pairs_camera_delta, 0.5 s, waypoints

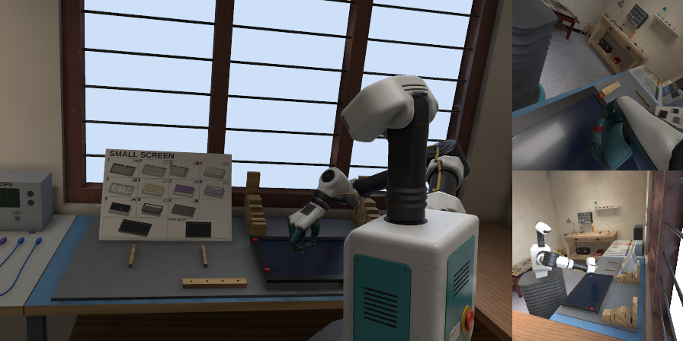R 132 232 1282, -11 97 23, -82 5 -57, 3, tips 18 34 106, 18 58 108, 7 45 63, -10 43 56, -22 42 51. Base. Camera 1433, 8 -96 -25

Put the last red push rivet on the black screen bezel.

position x=+1 y=+0 z=-1 rotation rx=+0.5 ry=+0.0 rz=-0.2 grip=-3 thumb thumb_x=+0 thumb_y=+7 thumb_z=-3 index index_x=+1 index_y=-8 index_z=-4 middle middle_x=+0 middle_y=-1 middle_z=+0 ring ring_x=+0 ring_y=+0 ring_z=+0 little little_x=+0 little_y=+0 little_z=+0 | base forward=-51 left=-47 turn_left=-16.1
